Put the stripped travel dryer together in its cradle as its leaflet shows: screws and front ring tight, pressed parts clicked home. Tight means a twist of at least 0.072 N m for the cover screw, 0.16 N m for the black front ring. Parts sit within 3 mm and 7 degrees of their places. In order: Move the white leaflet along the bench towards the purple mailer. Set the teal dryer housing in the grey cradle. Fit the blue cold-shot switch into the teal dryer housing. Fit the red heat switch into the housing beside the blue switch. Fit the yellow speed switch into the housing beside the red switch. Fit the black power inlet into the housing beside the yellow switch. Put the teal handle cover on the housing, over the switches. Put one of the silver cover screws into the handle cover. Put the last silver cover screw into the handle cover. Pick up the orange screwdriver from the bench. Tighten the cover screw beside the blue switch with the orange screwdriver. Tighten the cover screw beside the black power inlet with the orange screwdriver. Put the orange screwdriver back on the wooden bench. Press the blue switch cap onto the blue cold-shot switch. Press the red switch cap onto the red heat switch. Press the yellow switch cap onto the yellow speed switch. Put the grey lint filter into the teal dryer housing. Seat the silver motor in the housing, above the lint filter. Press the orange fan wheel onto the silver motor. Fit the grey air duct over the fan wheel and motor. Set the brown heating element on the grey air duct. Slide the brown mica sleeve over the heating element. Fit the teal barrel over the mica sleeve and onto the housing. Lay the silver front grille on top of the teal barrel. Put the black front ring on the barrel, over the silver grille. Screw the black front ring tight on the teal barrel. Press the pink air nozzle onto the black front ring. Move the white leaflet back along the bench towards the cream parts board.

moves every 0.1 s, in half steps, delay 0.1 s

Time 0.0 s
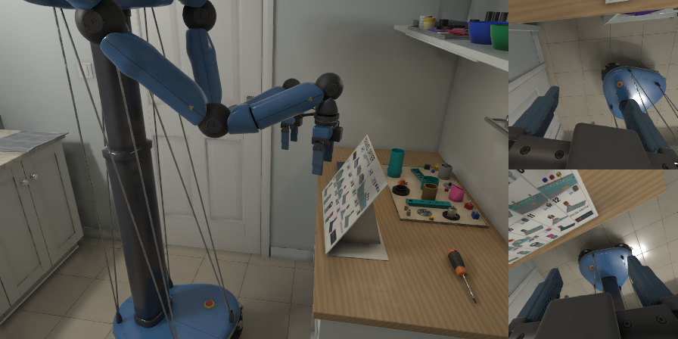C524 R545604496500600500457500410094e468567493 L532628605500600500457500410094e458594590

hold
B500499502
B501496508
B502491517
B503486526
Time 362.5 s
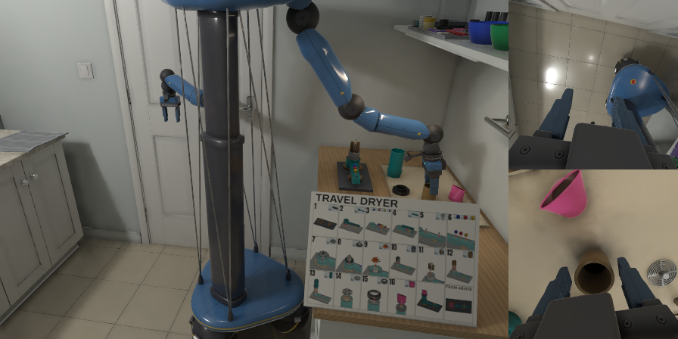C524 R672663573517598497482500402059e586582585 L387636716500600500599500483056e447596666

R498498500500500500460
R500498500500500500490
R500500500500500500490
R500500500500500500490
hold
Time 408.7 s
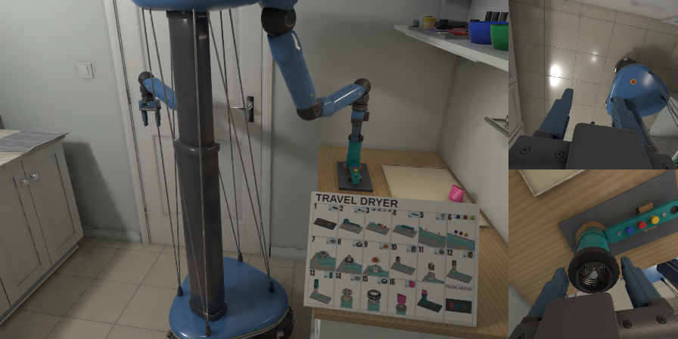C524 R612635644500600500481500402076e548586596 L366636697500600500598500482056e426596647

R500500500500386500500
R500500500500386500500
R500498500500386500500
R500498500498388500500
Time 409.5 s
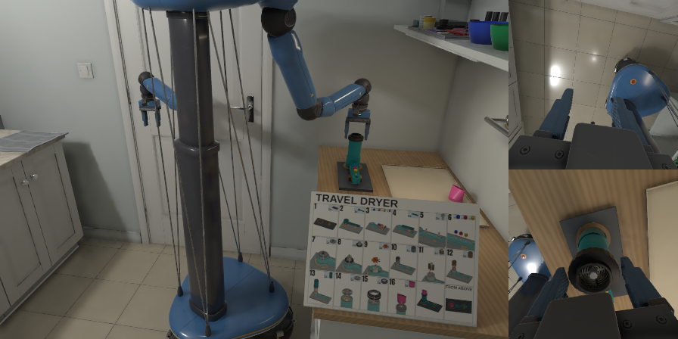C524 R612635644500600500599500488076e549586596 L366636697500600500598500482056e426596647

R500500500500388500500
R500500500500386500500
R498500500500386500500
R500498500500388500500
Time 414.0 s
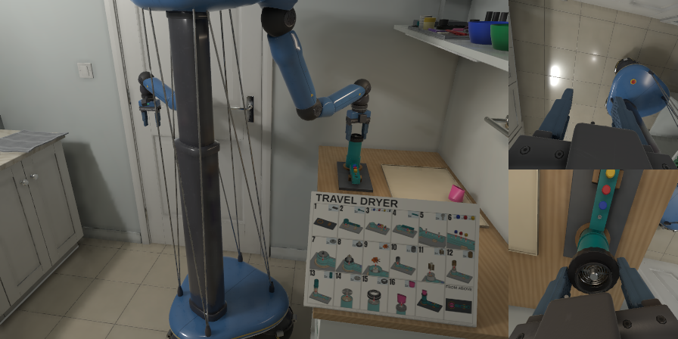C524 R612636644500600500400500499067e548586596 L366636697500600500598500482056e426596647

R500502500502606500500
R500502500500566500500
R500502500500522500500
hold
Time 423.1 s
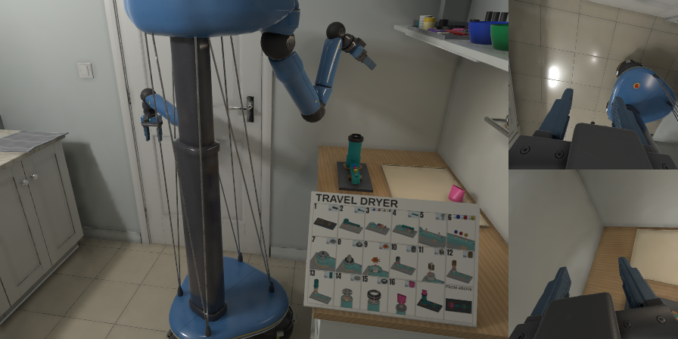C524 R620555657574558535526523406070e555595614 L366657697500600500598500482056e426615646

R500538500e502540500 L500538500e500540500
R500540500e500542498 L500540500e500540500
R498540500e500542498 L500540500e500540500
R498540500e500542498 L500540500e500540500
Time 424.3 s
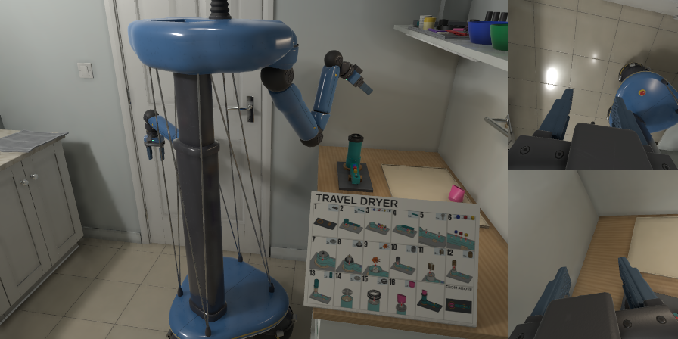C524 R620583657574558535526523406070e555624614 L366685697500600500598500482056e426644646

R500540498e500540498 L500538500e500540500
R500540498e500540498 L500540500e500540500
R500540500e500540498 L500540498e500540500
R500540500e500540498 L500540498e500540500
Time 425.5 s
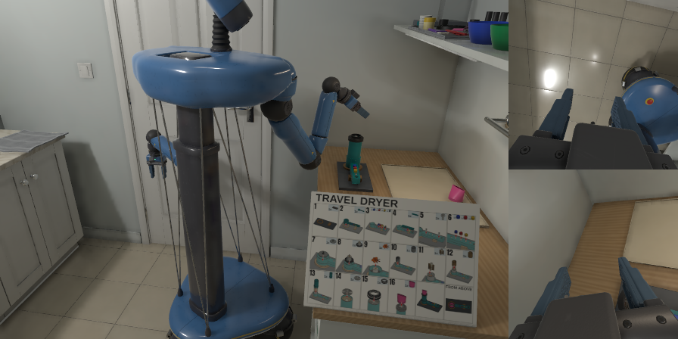C524 R620609657574558535526523406070e555650614 L366711697500600500598500482056e426671646

R500536500e502538500 L500536500e500540500
R500532500e506536503 L500532500e498540502
R500526500e507530505 L500526500e498536502
R500516500e504520503 L500518500e500524502
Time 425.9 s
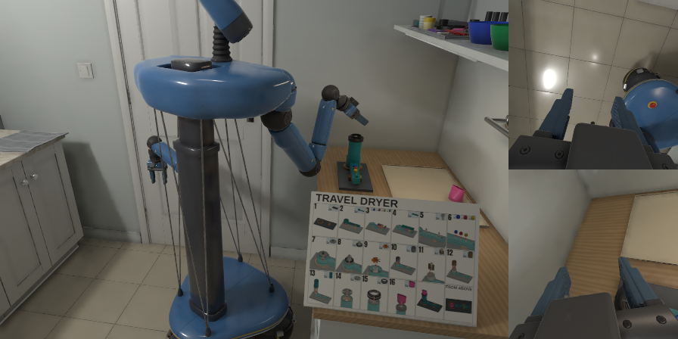C524 R620617657574558535526523406070e555656614 L366719697500600500598500482056e426677646

R500510498e502512498 L500510500e500512500
hold
hold
hold
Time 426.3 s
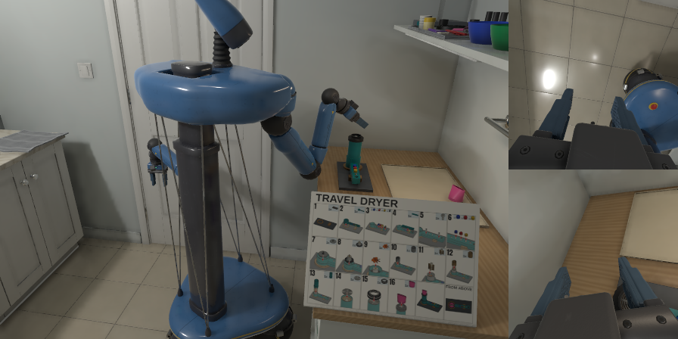C524 R620619657574558535526523406070e556659615 L366721697500600500598500482056e426681647

hold
R519496495500502502500
R542490486497508506500
R570488475495512507500
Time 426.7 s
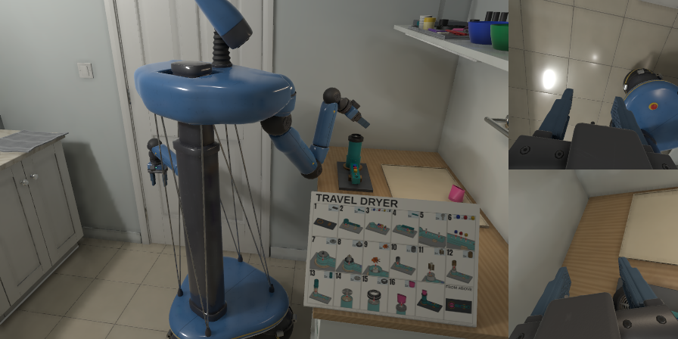C524 R623618656574559533525523406070e557658615 L366721697500600500598500482056e426681647

R592490462493516509500
R601498443492518511500
R599506425492520511500
R591518412492522513500
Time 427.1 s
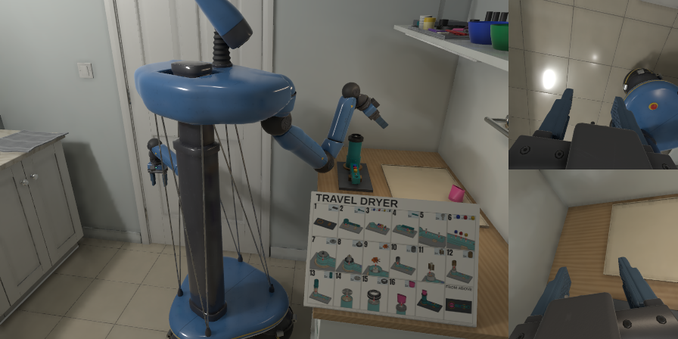C524 R646618644572567519509518402070e573649611 L366721697500600500598500482056e426681647

R584528403492524515500
R578534402492524517500
R575538399492524517500
R571544399494524517500
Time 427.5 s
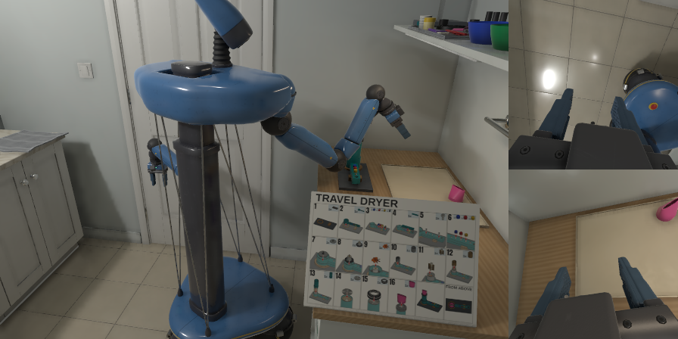C524 R664625622564577502489512401070e582644601 L366721697500600500598500482056e426681647

R570546401496524518500
R568548400496524518500
R568550400496522516500
R566554404498522516500
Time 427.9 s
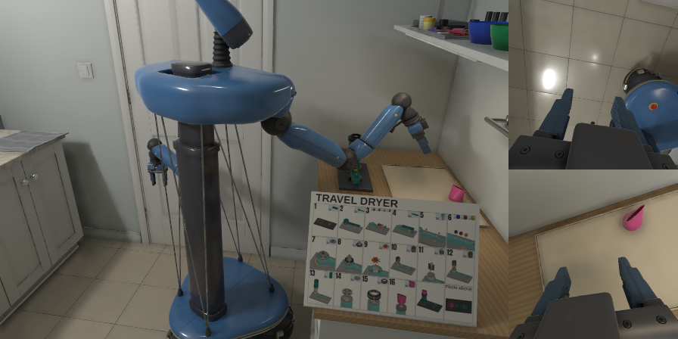C524 R679636600552584489470506405070e590638591 L366721697500600500598500482056e426681647

R566556406498520514500
R563554410499516510500
R560554415499512508500
R552548431499508506500
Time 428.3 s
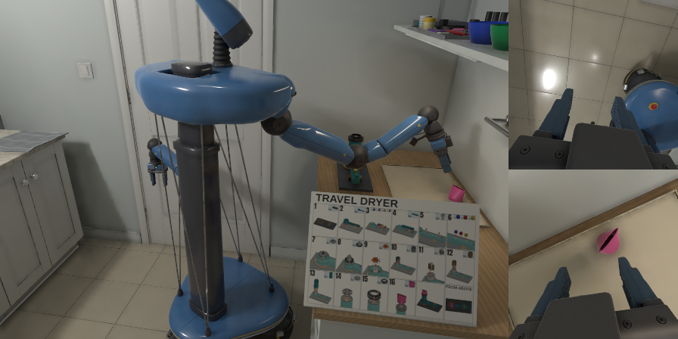C524 R693648580542589482458501409070e597630582 L366721697500600500598500482056e426681647

R540540447499506504500
R525530467
R513522482500502500500
R507510493
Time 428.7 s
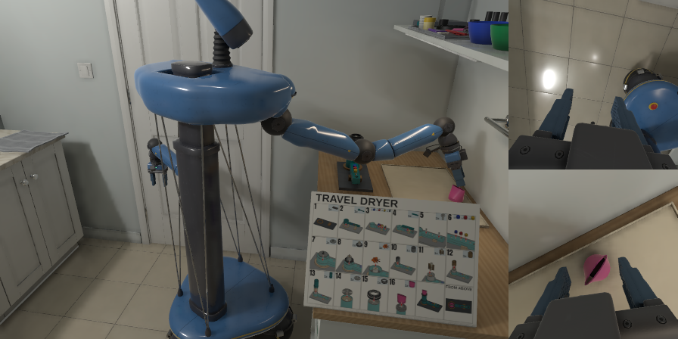C524 R699655571539590480455500411070e600624577 L366721697500600500598500482056e426681647

R502502498
hold
hold
R500518502
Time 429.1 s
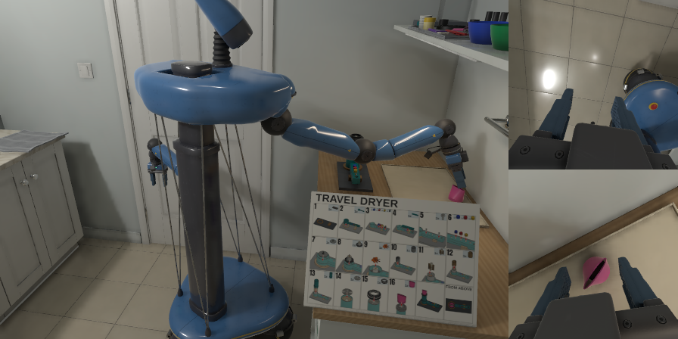C524 R700656571539590480455500411070e600624577 L366721697500600500598500482056e426681647

R497536504
R498550502
R500554500
R500548500
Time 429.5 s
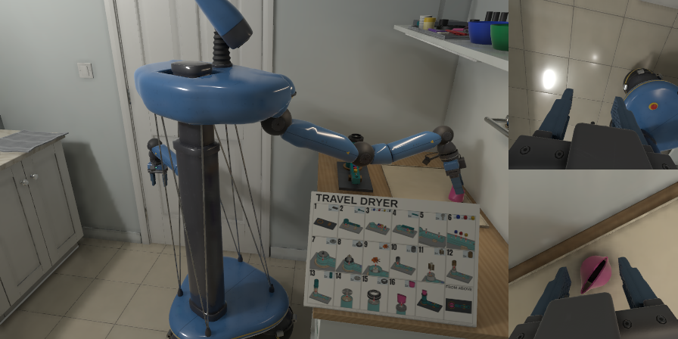C524 R699666572539590480455500411070e598628577 L366721697500600500598500482056e426681647

R500536500
R498524500
R498512500
R500504500
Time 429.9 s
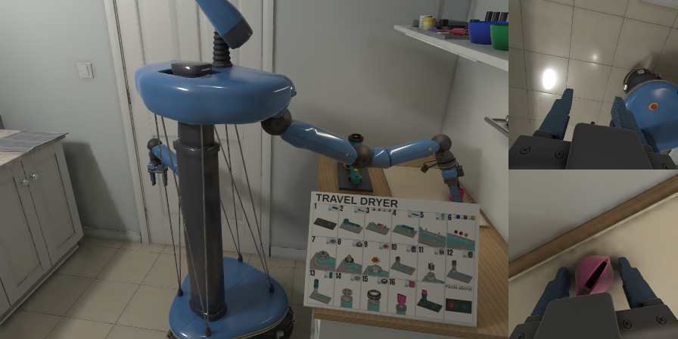C524 R699672572539590480455500411070e597629577 L366721697500600500598500482056e426681647

hold
hold
R500498500500500500460
R500498500500500500460
R500498500500500500460
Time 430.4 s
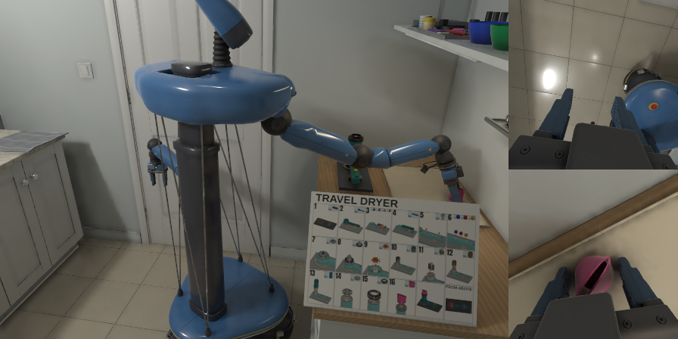C524 R699672572539590480455500411070e597629577 L366721697500600500598500482056e426681647

R500500500500500500460
R500500500500500500460
R500500500500500500490
R500500500500500500490
R500500500500500500490
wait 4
R495474507500498500500
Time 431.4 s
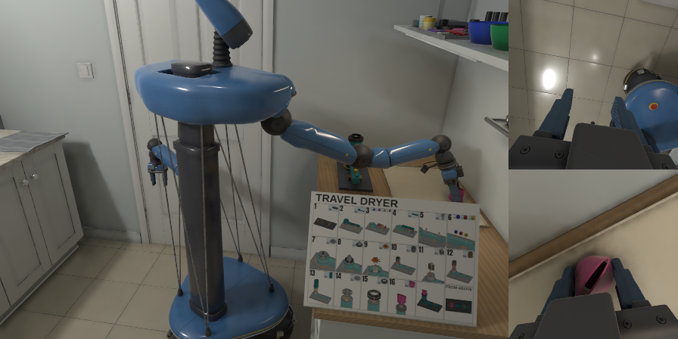C524 R699672572539590480455500411053e597629577 L366721697500600500598500482056e426681647

R485448518
R468434542501496496500
R450430566501492494500
R438430580501490492500
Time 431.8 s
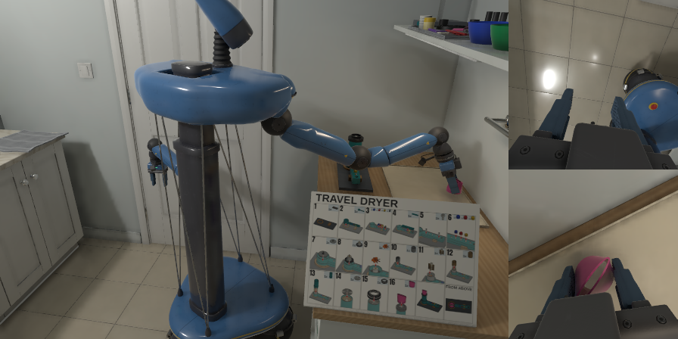C524 R694660578542589482458501409053e594635581 L366721697500600501598500482056e426681647

R433428590499488490500
R433432592500484488500
R432432594502480486500
R432436594504478486500
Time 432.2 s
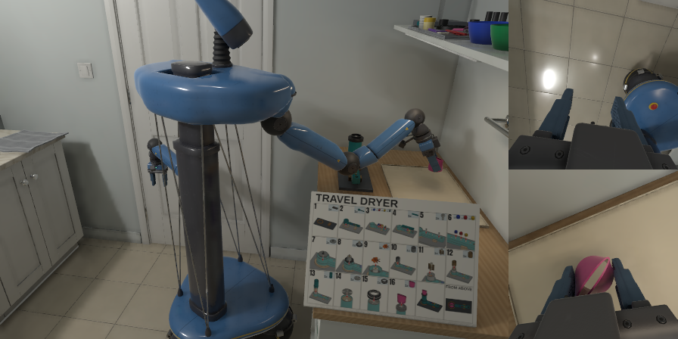C524 R682646596550585486466505406053e588642588 L366721697500600500598500482056e426681647

R430436597504478484500
R430440599504478482500
R427444601504476482500
R423446600506476483500
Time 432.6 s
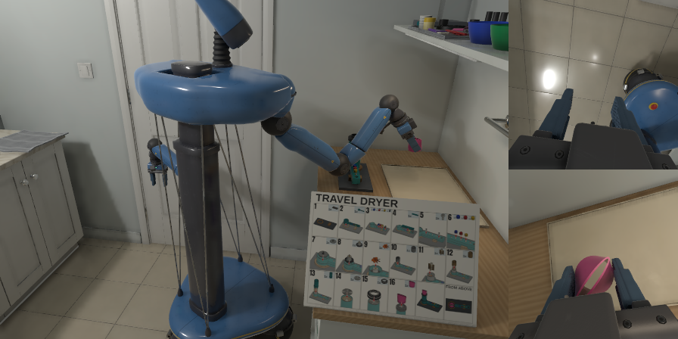C524 R664631619564577500486511402053e579648601 L366721697500600500598500482056e426681647

R420452598508476483500
R414460595508476485500
R409468590508476485500
R413480575508480487500
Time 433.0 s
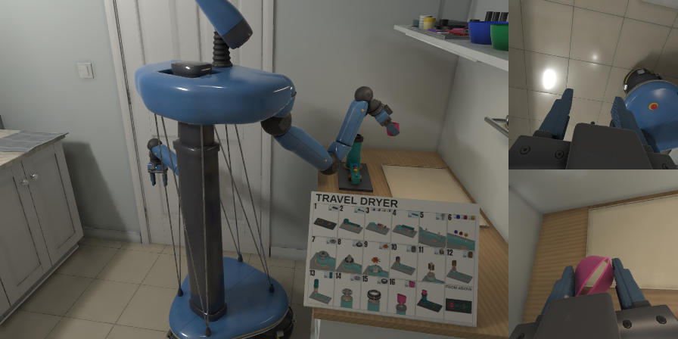C524 R646621641571568516506517402053e570652610 L366721697500600500598500482056e426681647

R424488556508482489500
R442496538507486491500
R462498523505492495500
R480500511502496498500
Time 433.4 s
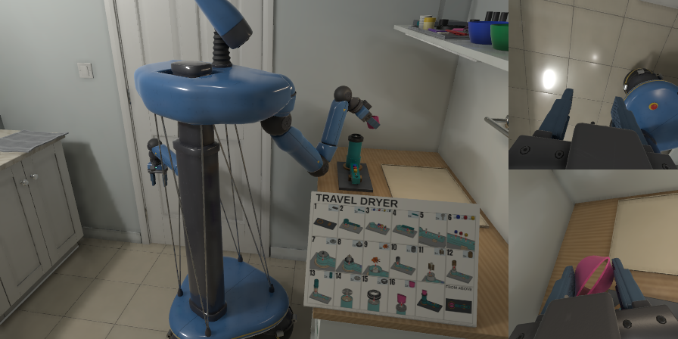C524 R631619652574561528519522404053e562656613 L366721697500600500598500482056e426681647

hold
hold
hold
R500498500
R500494500 L500496500
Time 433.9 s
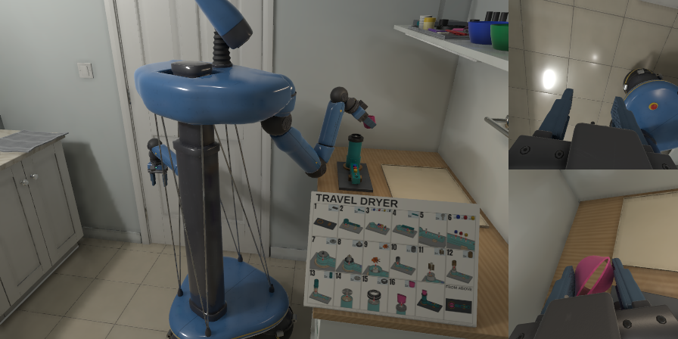C524 R629619652574560529520522405053e562656613 L366721697500600500598500482056e426681647

R500490500e500490500 L500490500e500490500
R500482500e498482498 L500482500e500480500
R500474500e498474498 L500474500e500472500
R500468500e498468498 L500468498e500466500
